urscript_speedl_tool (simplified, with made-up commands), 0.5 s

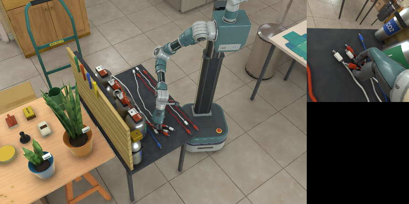R 62 1614 1138, 6 99 10, -30 12 -95, 21, tips 15 28 124, 24 64 125, 6 65 125, -10 41 66, -21 39 60. Base. Camera 2334, 1 77 64, 100 -1 0

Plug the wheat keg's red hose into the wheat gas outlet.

speedl(in_tool([0.021, -0.009, 0.004, -0.18, 0.02, -0.01]), a=5)
rq_move(194)
set_thumb([0.000, 0.000, 0.000])
set_index([0.000, 0.000, 0.000])
set_middle([0.000, 0.003, 0.001])
set_ring([0.000, 0.000, 0.000])
set_little([0.000, 0.000, 0.000])
set_base([0.000, 0.000, -0.002])
